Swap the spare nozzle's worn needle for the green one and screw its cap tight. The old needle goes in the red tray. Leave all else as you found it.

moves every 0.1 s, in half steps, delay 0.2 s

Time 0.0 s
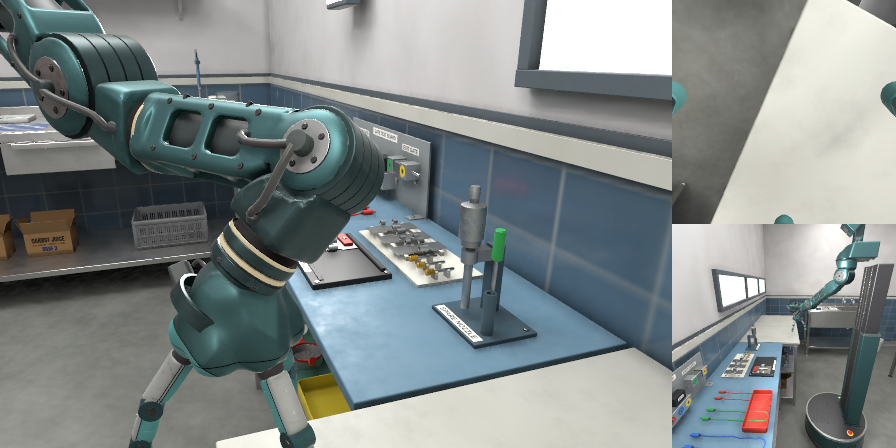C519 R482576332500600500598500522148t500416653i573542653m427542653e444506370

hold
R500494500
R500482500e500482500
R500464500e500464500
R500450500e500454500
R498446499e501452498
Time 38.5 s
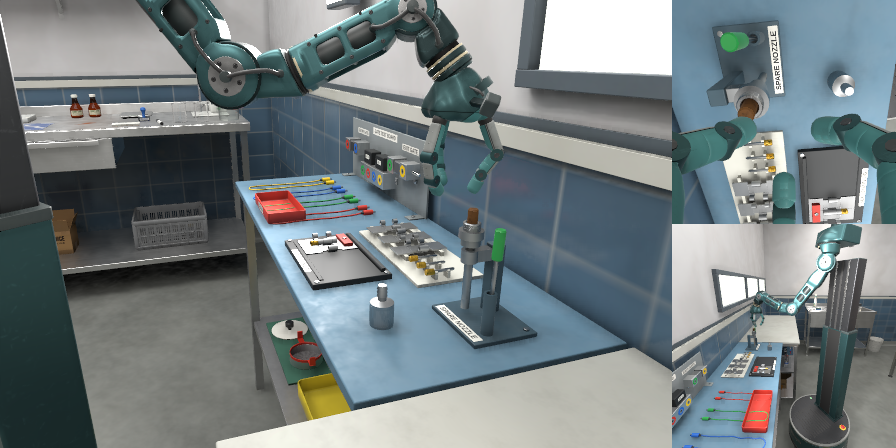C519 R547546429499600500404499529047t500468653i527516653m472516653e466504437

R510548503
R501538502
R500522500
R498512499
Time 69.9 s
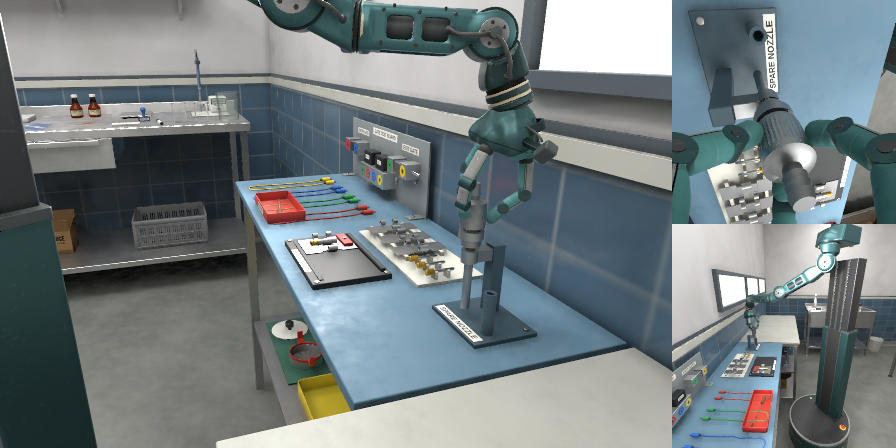C519 R552554427472596507407472523034t500474652i522513652m479512652e487481433

R500498500500504500500t500529484i465480475m534480475
R500498500500522500500t500527486i467481477m532481477
R499496498500546500500t500523489i471483481m529483481
R497496497500578500500i472483482m528484482
R497498497500602500500t500518492i476486486m523486486
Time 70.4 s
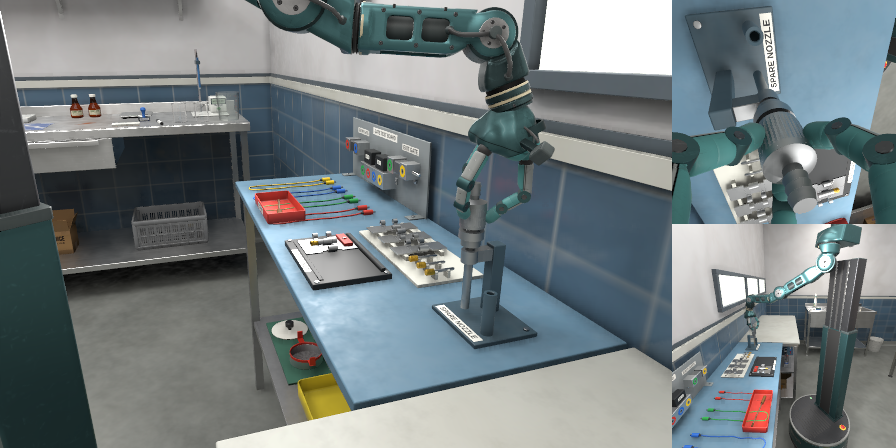C519 R552555427473596510410472533031t500476651i521512652m480511652e487481433

R495498497499616502500t500519491i475485485m525486485
R494496498500620500500
R494498500500620500500t500523489i472483482m528484482
R494498500502618501500t500525487i469482478m531482478
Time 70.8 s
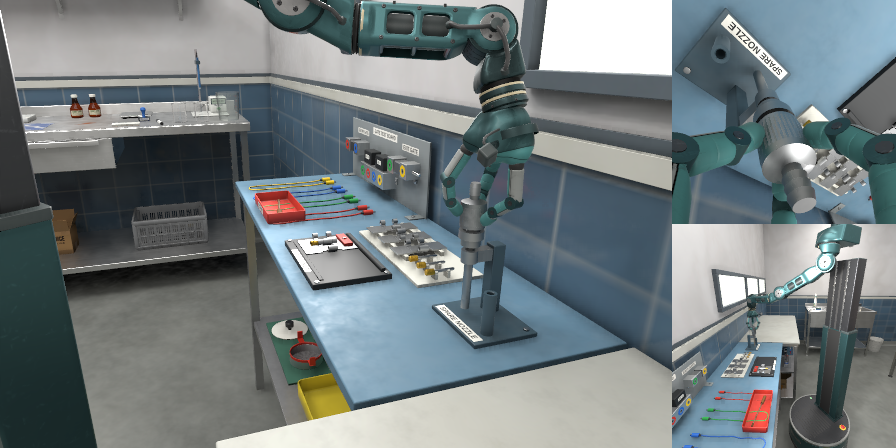C519 R552555427487596525455472585031t500476651i521512652m480512652e487481433

R493496502502618501500t500526486i467481477m533481477
R493496502502618501500t500524488i470482480m530482480
R495496505502618501500t500518492i477486486m524486486
R495496505502620501500t500520491i475485485m525485484
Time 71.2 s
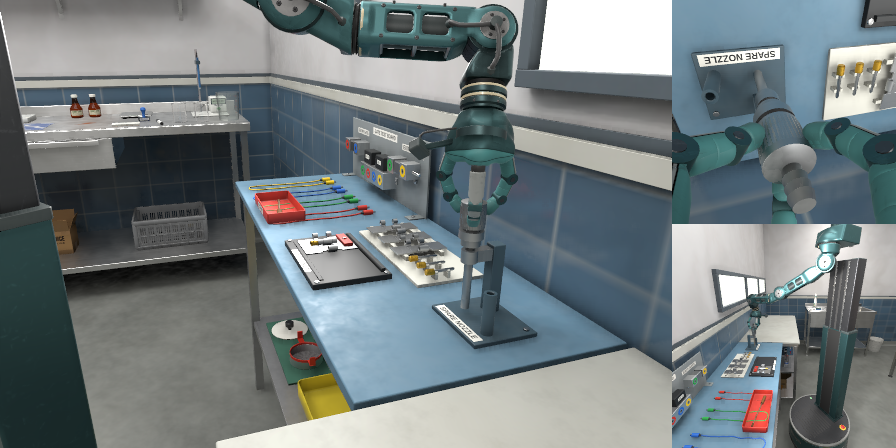C519 R552555427511596526534471590031t500476651i521512651m480512652e487481433

R497496505500618500500
R498496506500618500500t500519492i476486486m524486486
R498496506502618501500
R500498506502618499500t500520491i475485485m525485485
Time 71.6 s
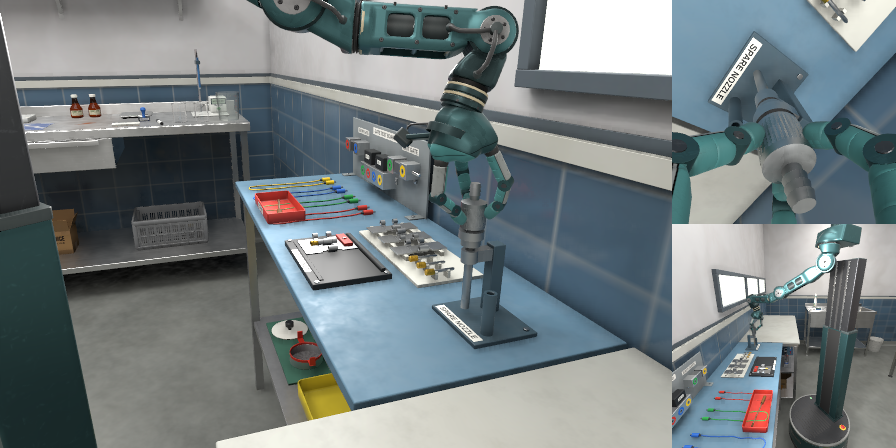C519 R551555427528596506593472524031t500476651i521512652m480512652e487480433

R500498506501618498500t500523489i472483482m528483481
R502496507501618498500t500521490i474484484m527484483
R503496505501620498500t500518492i478486487m523486486
R505498505501620498500t500519491i476486486m524485485
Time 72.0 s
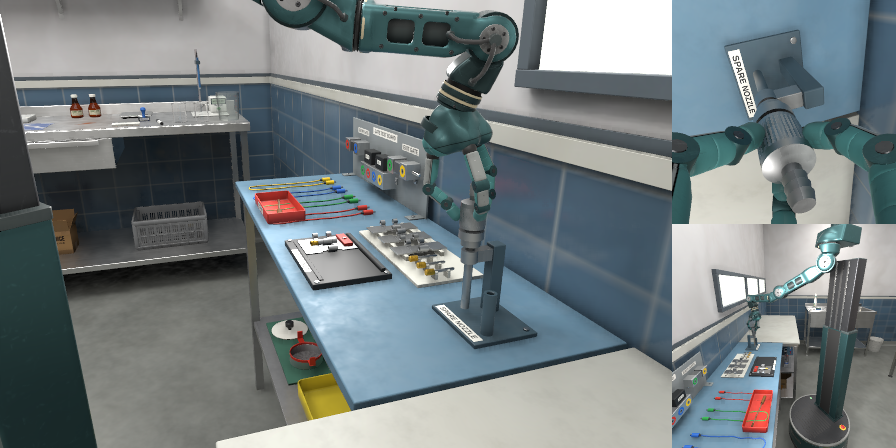C519 R551555427523596483579471446031t500476651i521512652m480512652e487480433

R505498503501618498500t500518492i477486487m523486486
R506496502501618498500t500519491i476486486m524485485
R506496502501618498500t500521490i473484483m527484482
R506498500499618498500t500524488i470482480m530482480
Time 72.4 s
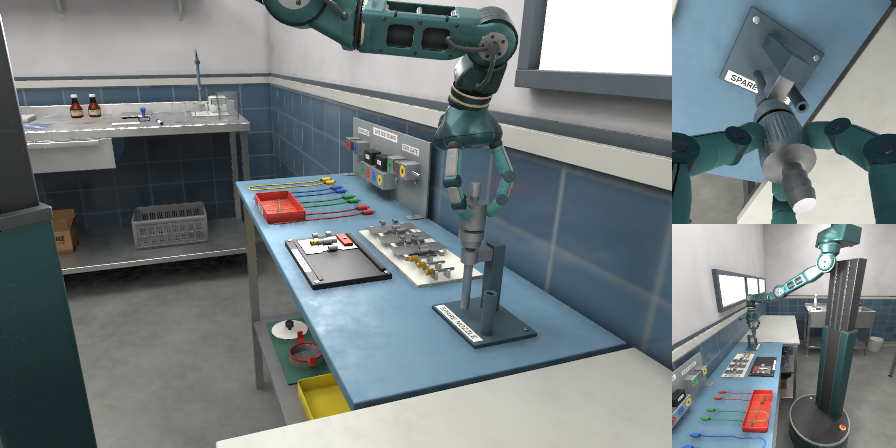C519 R551555428506596472521472407032t500476651i521512652m480512652e488479433

R504498499499618498500t500523489i472483481m529483481
R504496499498618499500t500523488i471482480m530482480
R503496497500618500500t500522489i472483481m528483481
R503498497500614500500t500518492i477486486m523486486
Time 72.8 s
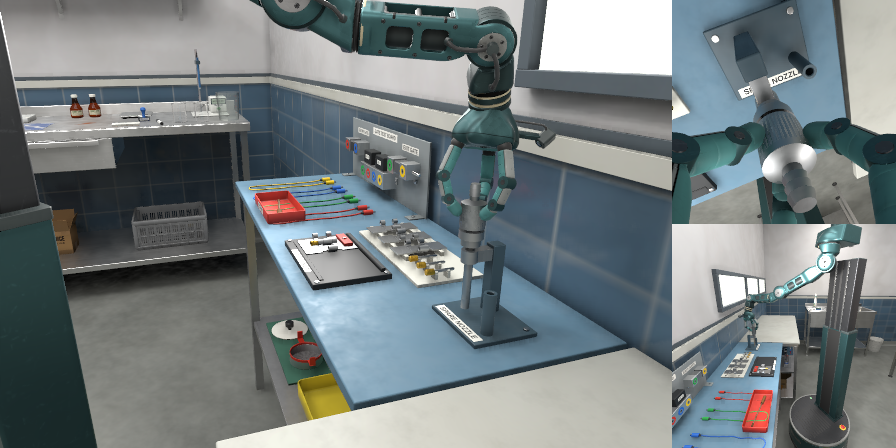C519 R552555428481596479436471429031t500476651i521512652m480511652e487480432

R503496497498594499500t500517493i478486487m522487487
R501496498498566499500i478486487m522486487
R500496500498534499500t500520491i474484484m526485484
Rt500517492i478486487m522487487
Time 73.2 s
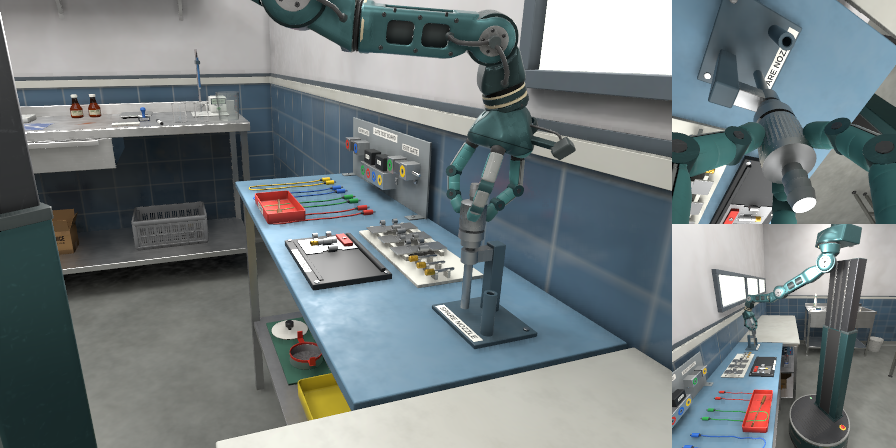C519 R552555427472596496405472484032t500476652i521512652m480512652e487480432

Rt500518492i477486486m523486486
Rt500521490i474484483m526484483
Rt500517492i478487487m522487487
Rt500506498i492495497m508495497
R500496500500496500500t500499500i501500500m499500500
R500498500500490500500t500499500m499501500
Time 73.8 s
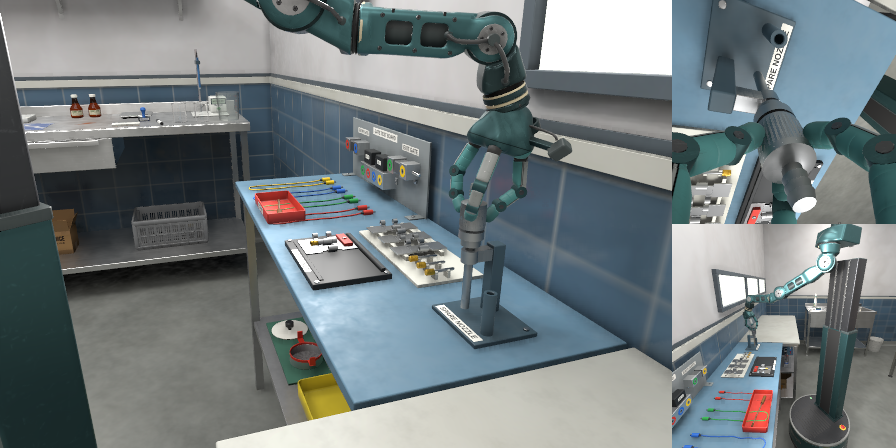C519 R552555427472596497405472489032t500476651i521512652m480512652e487481433

R500498500499484502500t500498500i501501500m499501500
R498498501499466502500t500498500i501501500m499501500
R497500503500444500500t500496499i503502499m497502499
R495502503500418500500t500498500
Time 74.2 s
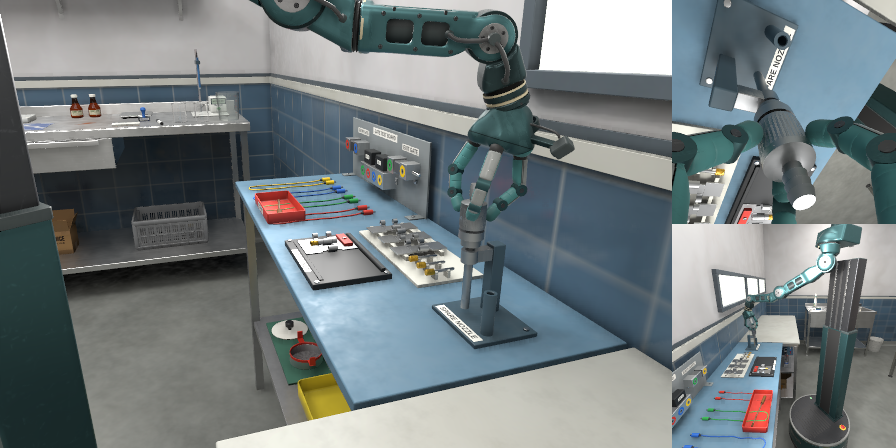C519 R552554427472596493407472476038t500473652i524514652m477513653e487480433

R495500503499398502500i502501500
R495498503499386502500t500499501m498501501
R497498503502384501500t500498501i501501501m498501501
R496498501502384501500
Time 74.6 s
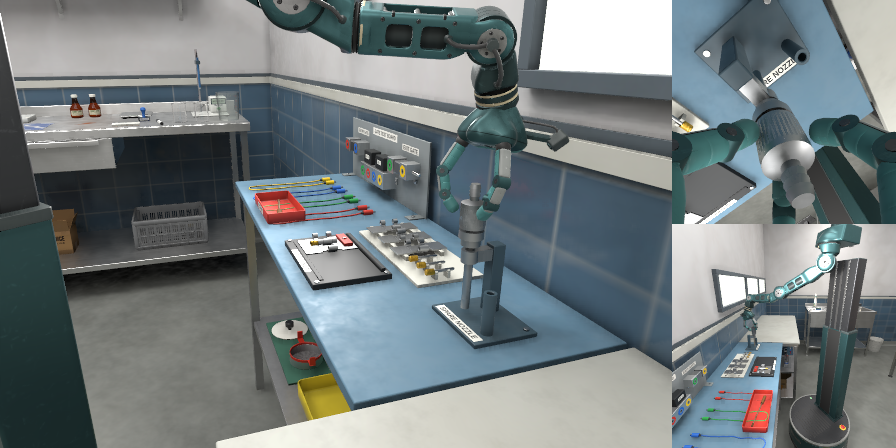C519 R552554428480596478435471429043t500471652i526515652m475515652e487481433

R496498499500384500500
R494500498500384500500
R496500499500384500500
R496500499500384500500
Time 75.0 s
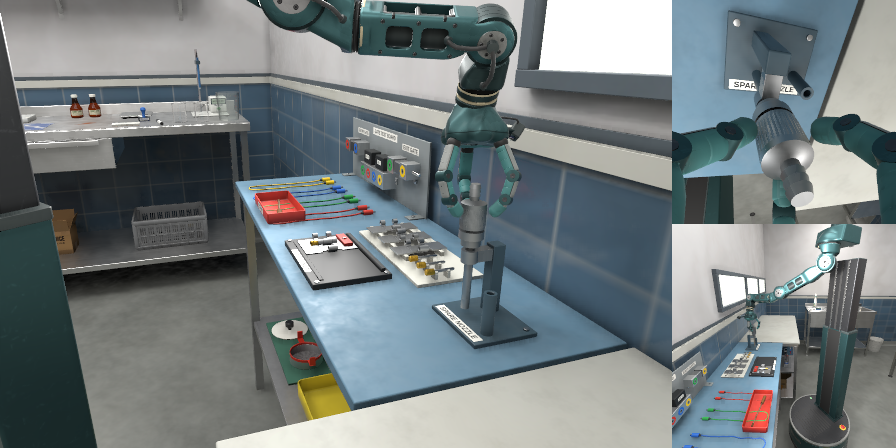C519 R551554428503596471509471405046t500469653i527516653m473515653e487481433

R497498497499384502500
R497500497499384502500
R499498498499384502500
R499500498500384500500
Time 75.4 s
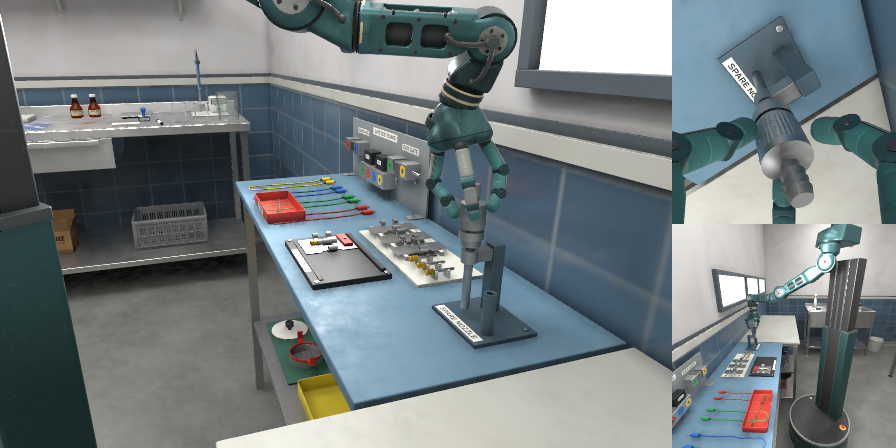C519 R551554427523596483577471443046t500469653i527516653m473516653e487481433

R499500496500384500500
R499500496500384500500
R502498499500384500500
R502500499500384500500
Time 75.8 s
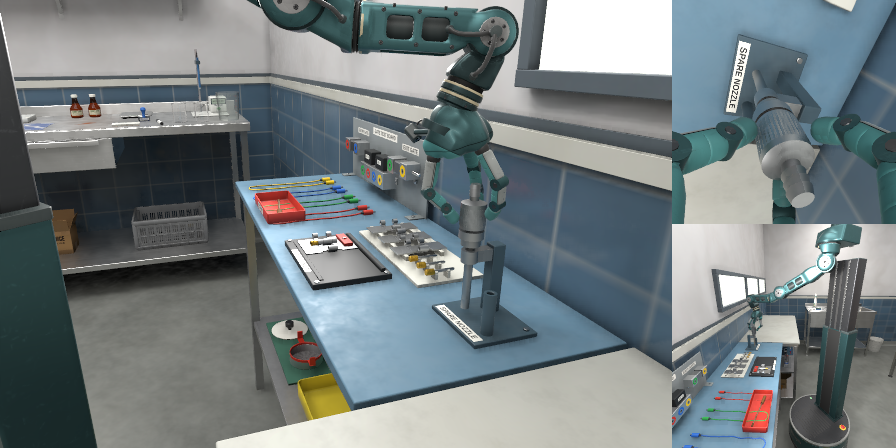C519 R551554427528596506594471519046t500469653i527516653m473516653e487481432

R502500499498384501500
R502500499498384499500
R504500501500384500500
R504500501500384500500
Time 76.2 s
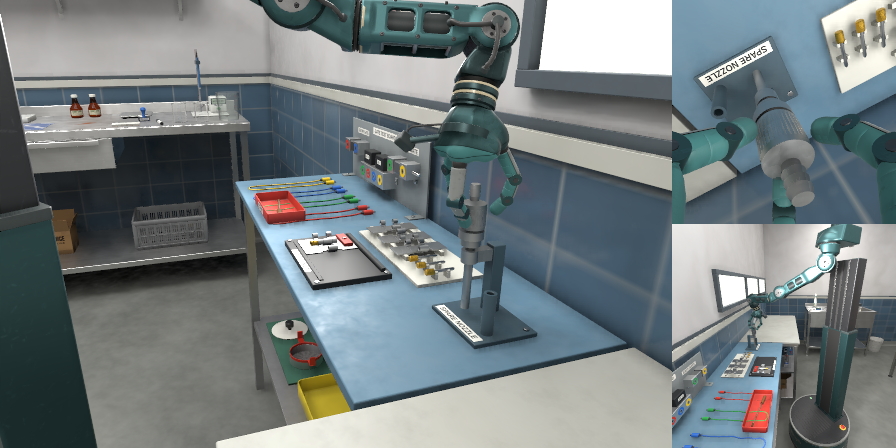C519 R551554427515596524549471582046t500469653i527516653m473516653e487480432

R506498502500384500500
R503502503500384500500
R503500503500384500500
R503500503501384498500
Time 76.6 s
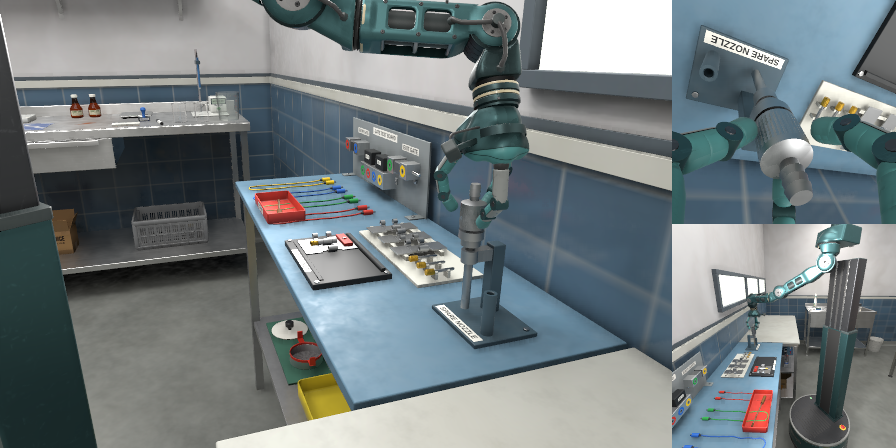C519 R552554427488596527462471588046t500469653i527516653m473516653e488479433

R503500503499388498500
R501502502499410498500
R500500500500436500500
R500500500500466500500
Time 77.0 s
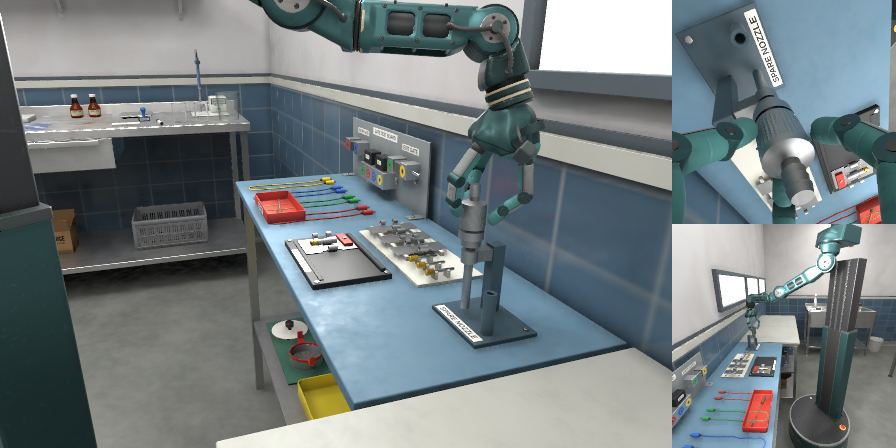C519 R552554427474596513414472543046t500469653i527516653m473516653e487480433

hold
R498500499
hold
hold
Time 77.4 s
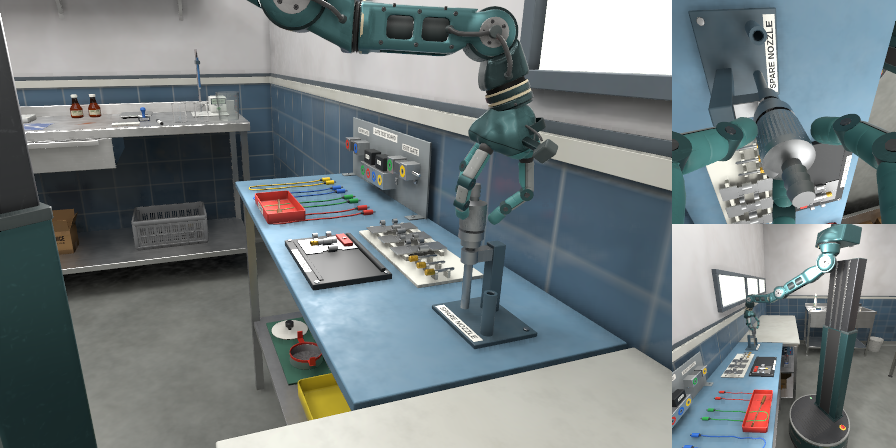C519 R552554427473596507407472524046t500469653i527516653m473516653e487481433

R500500500t500503500i497498500m503498500
Rt500505500i495497500m505497500
Rt500505500
Rt500505500i495497500m505497500
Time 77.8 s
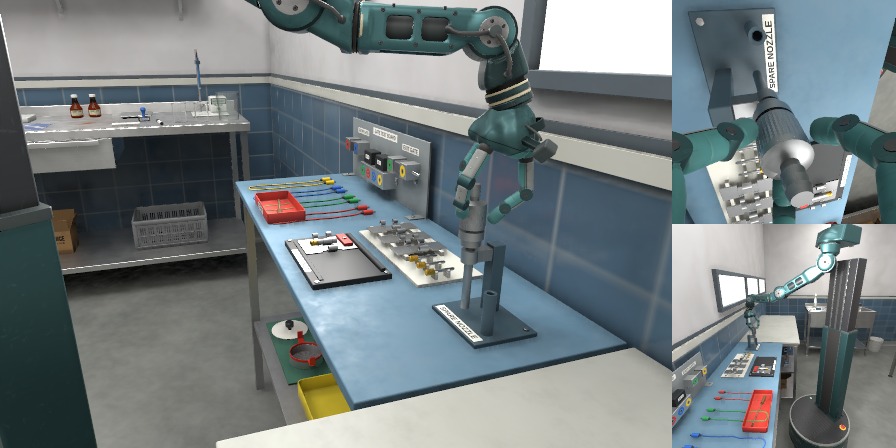C519 R552554427473596507407472524043t500470653i526515653m474515653e487481433

Rt500505498i494497497m506497497
Rt500513495i484491492m516491492
R500500500500502500500t500520491i475486486m524486486
R498498499500520500500t500518491i477487487m522487487
R498498499500544500500t500517492i478487488m521488488
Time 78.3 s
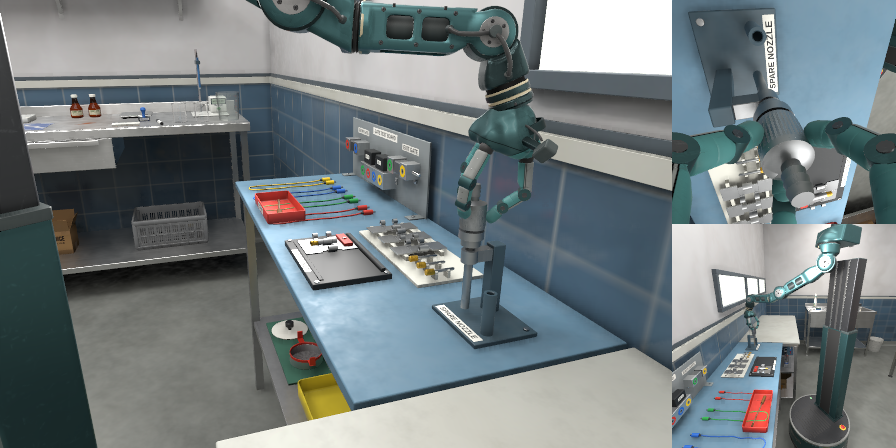C519 R552554427473596507407472524033t500475652i522513652m479512652e487481433

R496498499502578501500
R497498497502604501500m522488488
R494498498500616500500t500519491i476486486m524486486
R494498498499618502500t500522489i473484483m527485483
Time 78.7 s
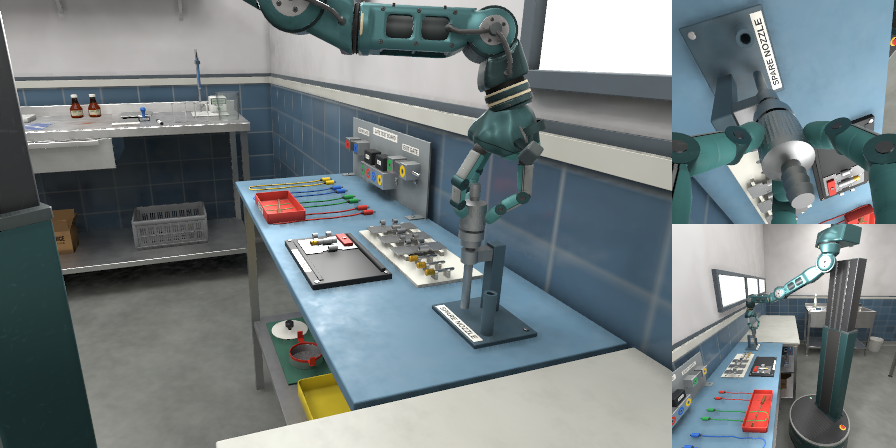C519 R552554427478596518424472558032t500475652i521512652m480512652e486481432

R494498500499618502500t500521490i474485484m526485484
R494498500500620500500t500522489i473484483m527485483
R493498502500620500500t500524488i470482480m530483480
R495498503502618501500t500522489i473484483m527484483
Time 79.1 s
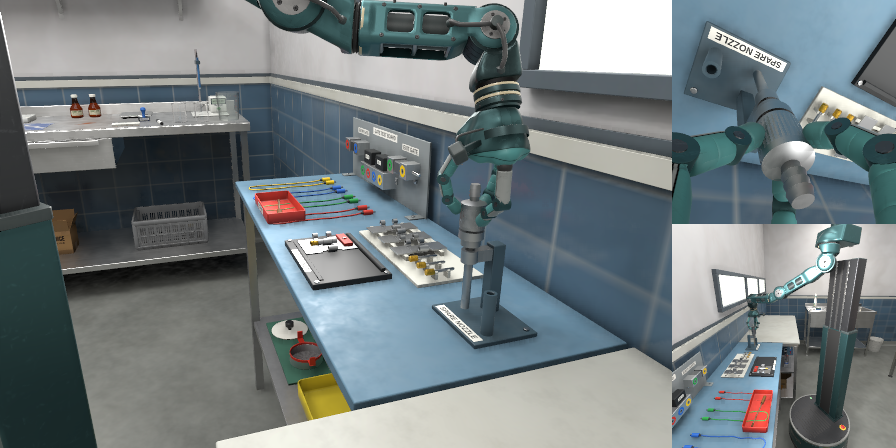C519 R552554427498596528493472596032t500476652i521512652m480512652e486481433

R495498505502618501500t500524488i470483480m530483480
R497498505502618501500t500525487i469482479m531482479
R497498505502618501500t500520491i474485485m526485485
R498498506500618500500m526485484
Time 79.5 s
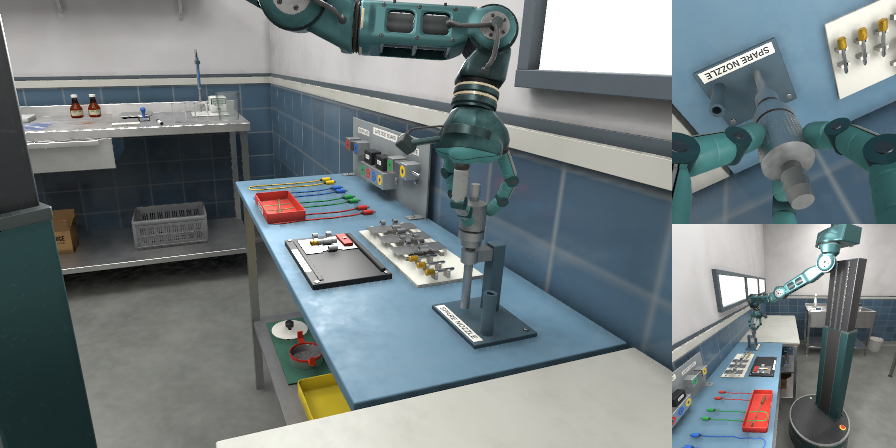C519 R551555427521596520568472567031t500476651i521512651m480512652e487481433

R498498506500618500500t500518492i477487487m523487487
R500498506501618498500t500519491i476486486m524486486
R500498506501618498500t500521490i473484484m527484483
R503498505501618498500t500524488i470483481m530483480
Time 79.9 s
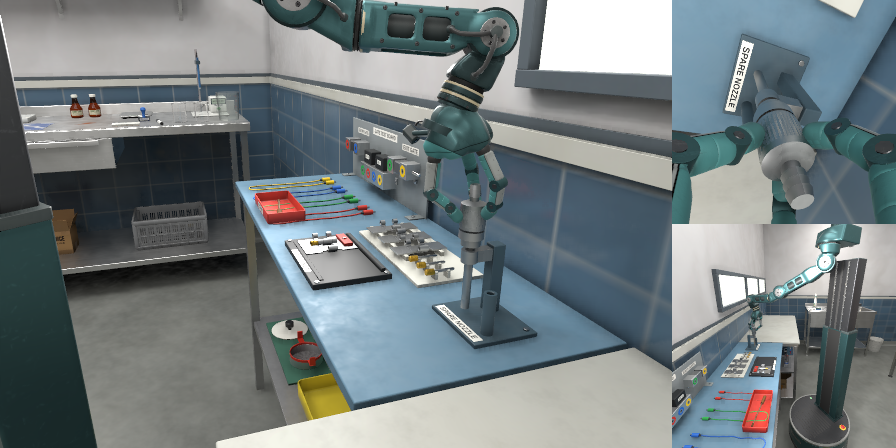C519 R551555427528596500596472504032t500476651i521512652m479512652e487480433

R503498505502620499500t500525487i469482479m532482478
R505498503501620498500
R505498503501618498500t500522489i471483482m529483481
R506498502501618498500t500520491i474485485m526485485
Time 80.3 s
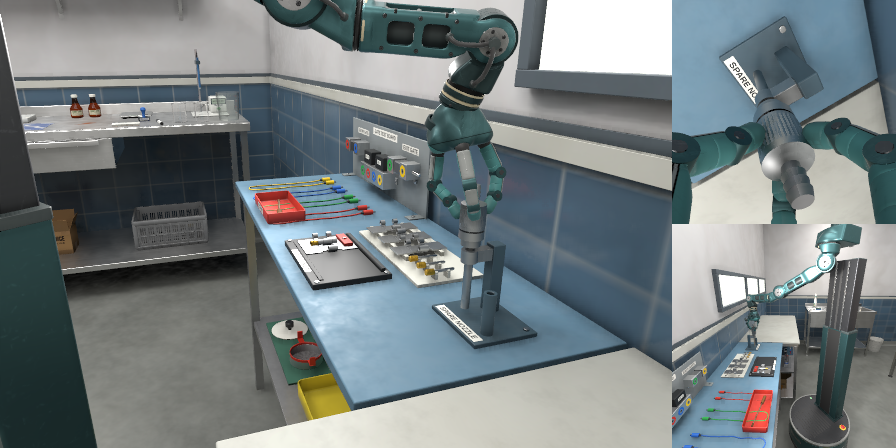C519 R551555428519596479566471431031t500476651i521512652m480512652e488480433

R504498501501618498500t500517492i477487487m523487487
R504498499498618499500t500520490i474485484m526485484
R504498499498618499500t500519491i475486485m525486485
R505498497500618500500t500520490i474485484m526485484
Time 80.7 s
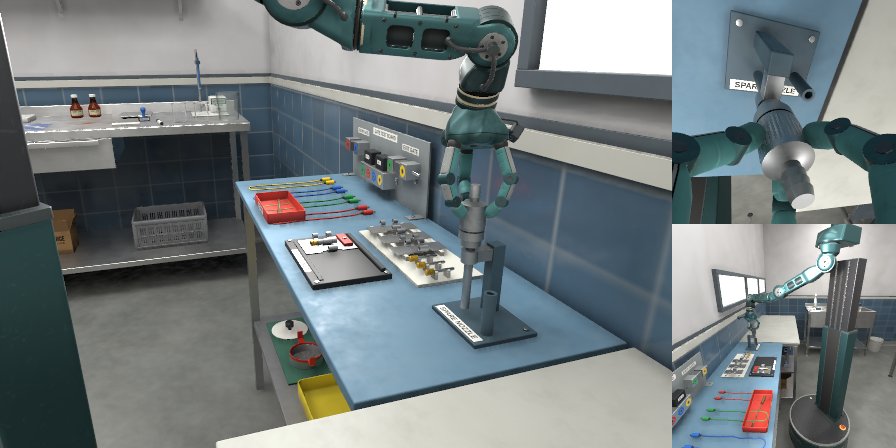C519 R552555428497596472491472405032t500476651i521512652m480512652e487480432

R503498497501620498500t500523489i471483481m529483481
R501498496498614499500t500526487i468482478m532482478
R501498498498592499500
R501498498498564499500t500520490i474485484m526485484
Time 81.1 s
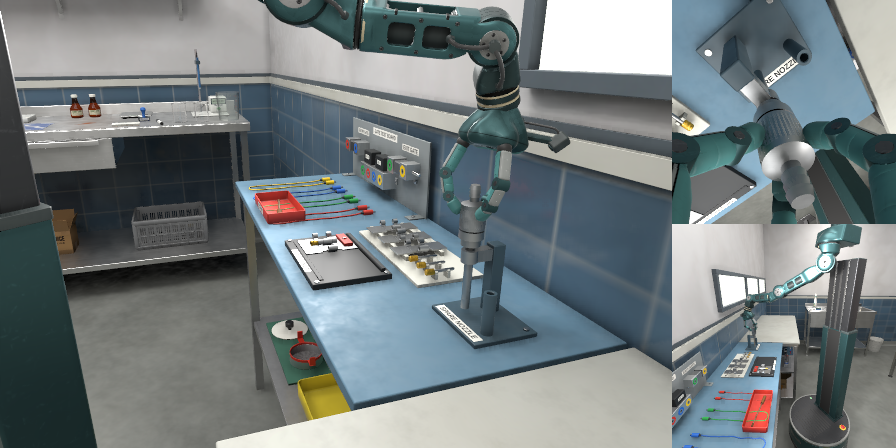C519 R552555427476596484422472444031t500476651i521512652m480512652e488479432

R500498500500536500500t500517492i477487487m523487487
hold
hold
hold
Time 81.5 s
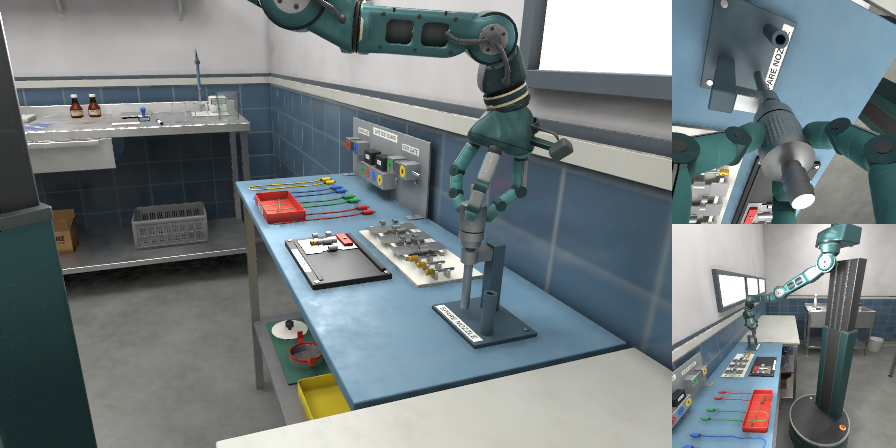C519 R552555427472596497405472489032t500476651i521512652m480512652e487480432

hold
R499498502500498500500t500515494i480489490m519489490
R499498502500496500500t500505498i493496497m507496497
R499498502500490500500t500499500i501500500m499500500
R499498502499484502500t500499500
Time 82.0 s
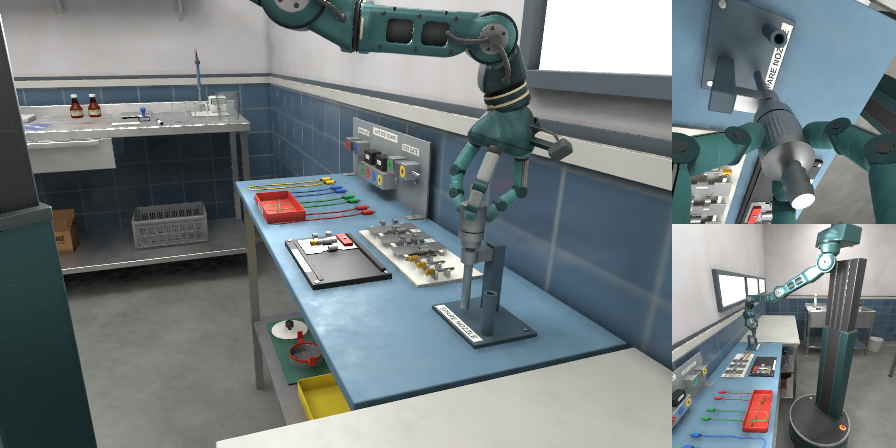C519 R552555427472596497405472489032t500476651i521512652m480512652e487480432

R499498502499466502500t500499500i501501500m499501500
R498498501500444500500t500498500i501501500m498501500
R495498503500418500500t500496500i502501500m497502500
R495500503500398500500t500497499i502501499
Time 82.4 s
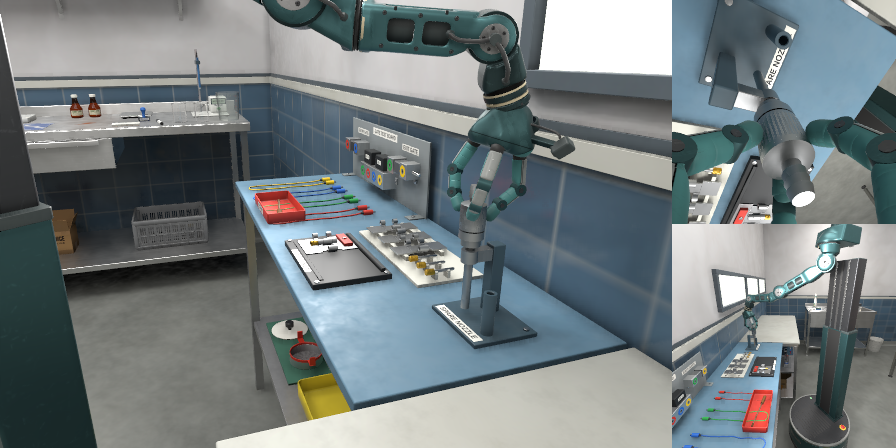C519 R552554428472596493407471476037t500473652i524514652m478513652e488479433

R497498503500386500500t500498500i502501500m497502500
R498498501500384500500i502501500
R496498501500384500500t500499501
R496498501500384500500
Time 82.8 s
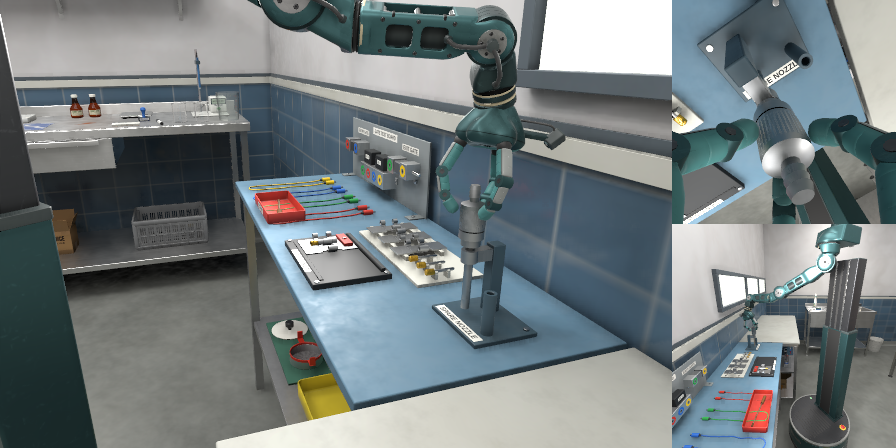C519 R552554428483596477443471423043t500470651i526515652m474515652e487480433

R494500498500384500500
R494500498499386502500t500499500
R495500497499386502500
R499498498499384502500
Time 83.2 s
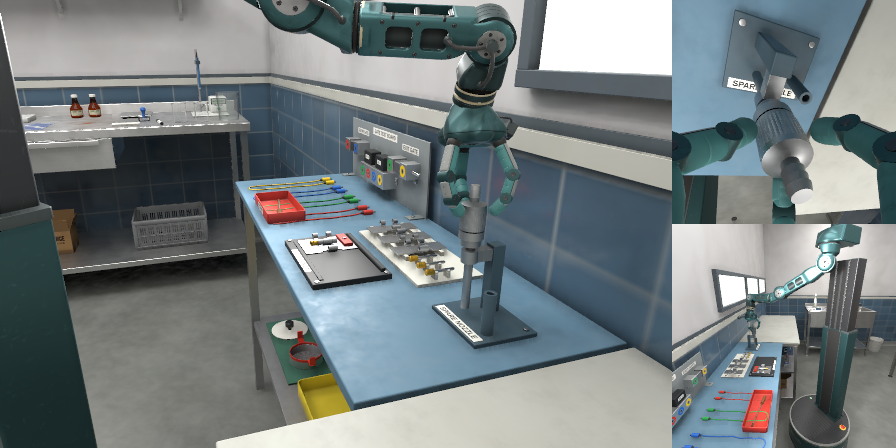C519 R551554428509596472528471409046t500469652i527516652m473516652e487481433

R499500498500384500500
R499498498500386500500
R497500497499386502500
R499498496499384502500
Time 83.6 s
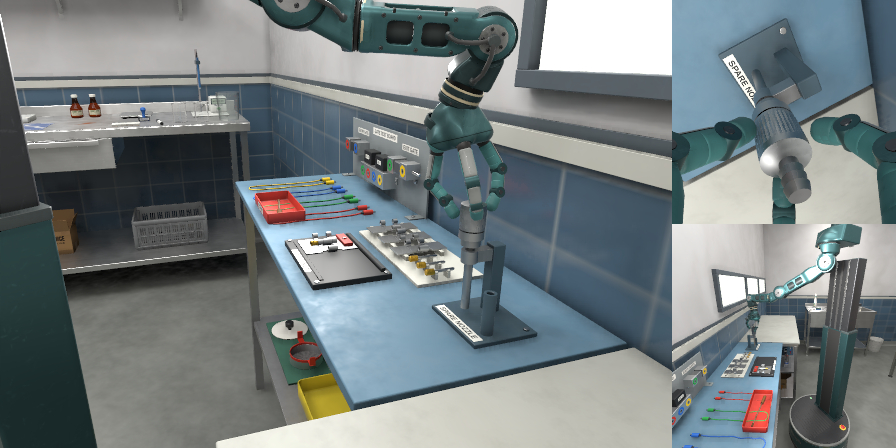C519 R551554427525596485582471451046t500468652i527516652m473516652e487480433

R501500498500384500500
R501500498500384500500
R502500499500384500500
R502500499500384500500
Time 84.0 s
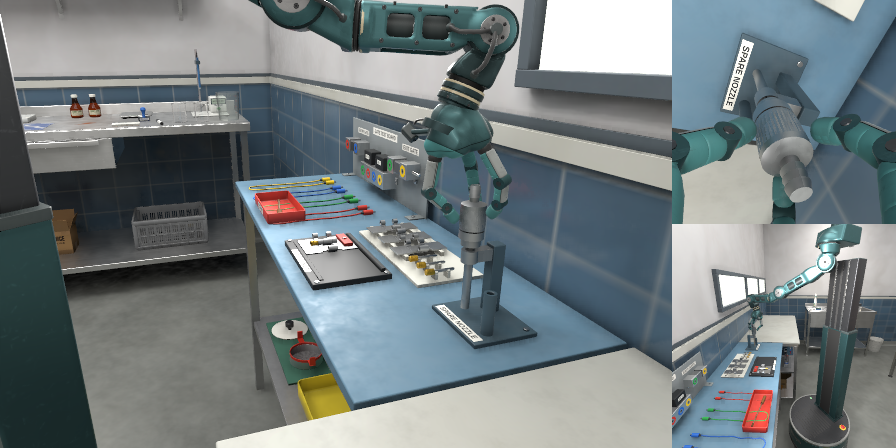C519 R551554427528596508592471527046t500468652i527516652m473516652e487481432

R504500499500384500500
R504500499498384499500
R504498499498386499500
R502502501498386499500
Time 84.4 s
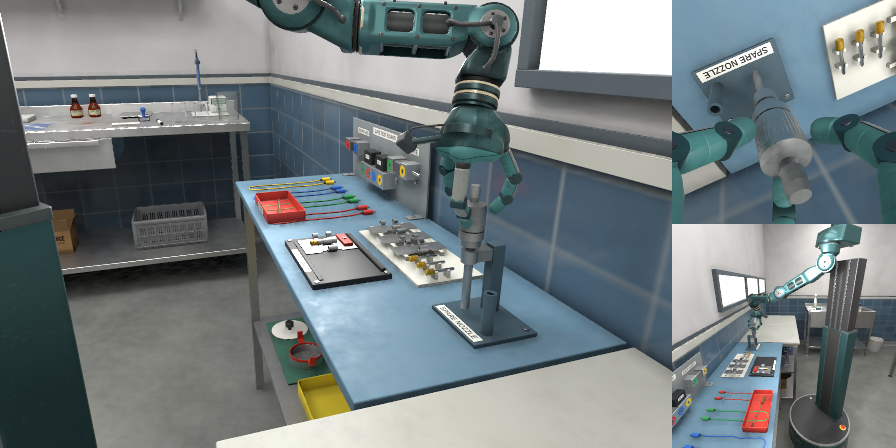C519 R551554427513596527542471586046t500468652i527516652m473516652e487480432

R503500503500384500500
R503500503500384500500
R505500503500386500500
R503502503500390500500
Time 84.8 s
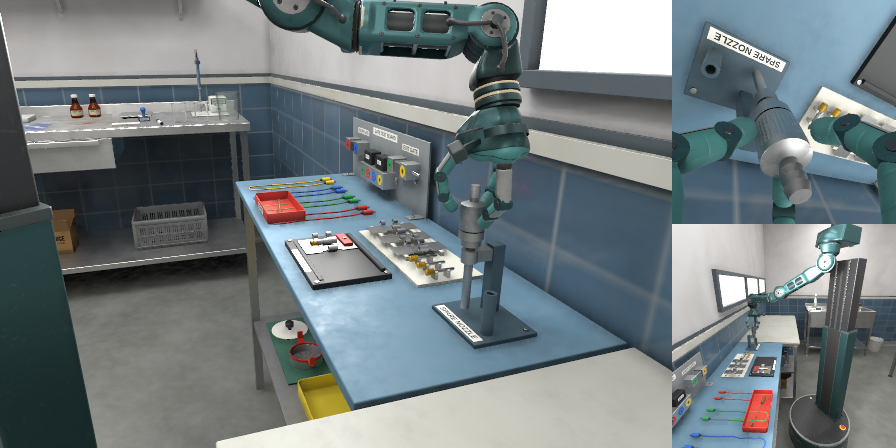C519 R552554427486596526456471585046t500468652i527516652m473516652e487480433

R501500502501410498500
R500500500501436498500
R498500499500466500500
R500498500500488500500
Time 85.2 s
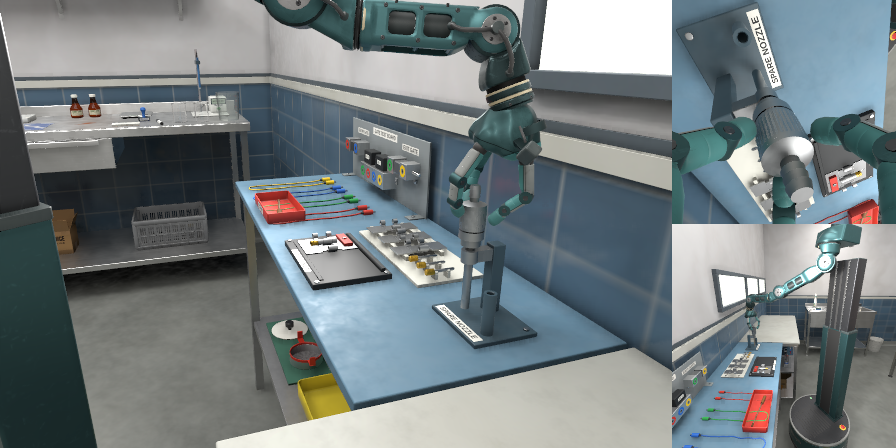C519 R552554427474596512413471540046t500468652i527516652m473516652e487480433

hold
hold
Rt500502500i498499500m502499500
Rt500508500i496498500m504498500
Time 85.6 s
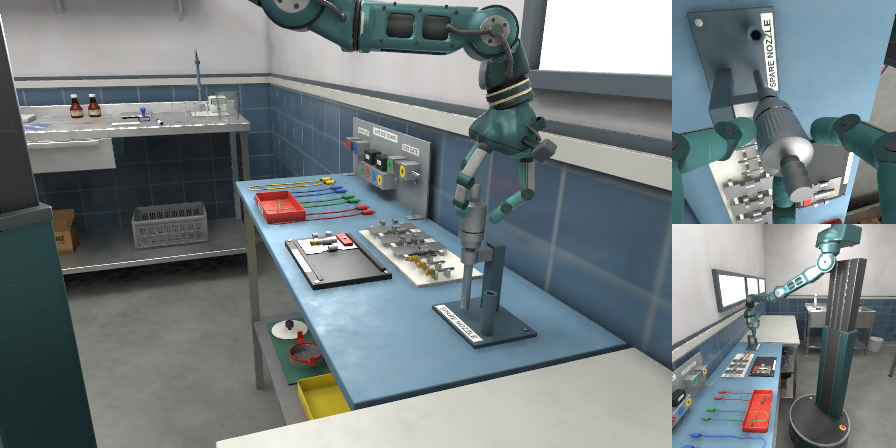C519 R552554427473596508408471526046t500468652i527516652m473516652e487480433

Rt500504500m504498500
Rt500504500i496498500m504498500
Rt500499500i496498500m504498500
Rt500504498i495497498m505497498
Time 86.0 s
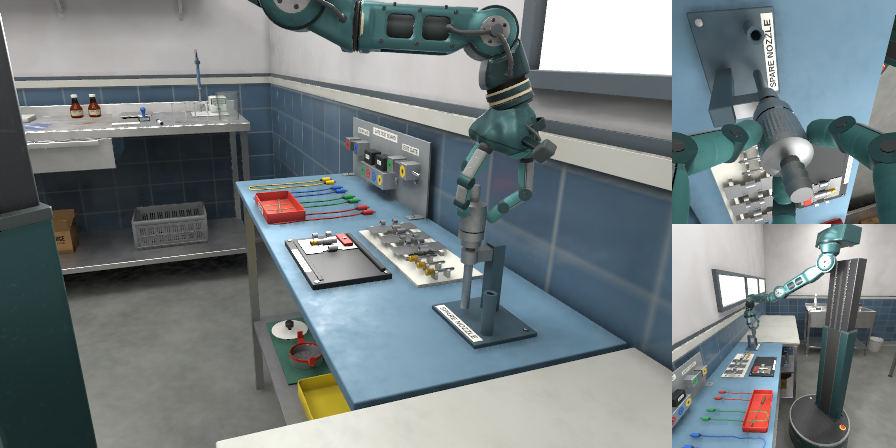C519 R552554427473596508408471527038t500473652i524514652m477513652e487480433

Rt500513495i485491493m515491493
Rt500521491i475486486m524486486
R500500500500504500500t500522490i474485484m526485484
R498500499500520500500
R498500499500544500500m525486485
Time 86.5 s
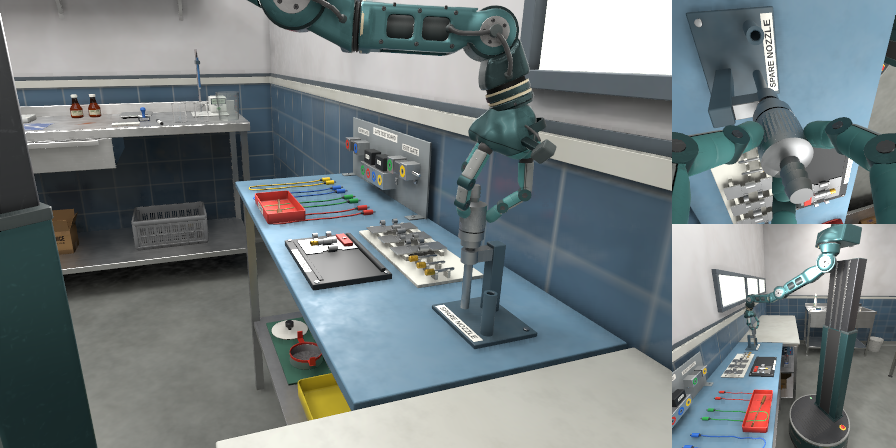C519 R552554427473596508408471527033t500475652i522513652m479512652e487481433

R497500497500578500500i475485485
R497500497499604502500
R494500498499616502500t500522489i473484483m527484483
R494500498500618500500m527484483
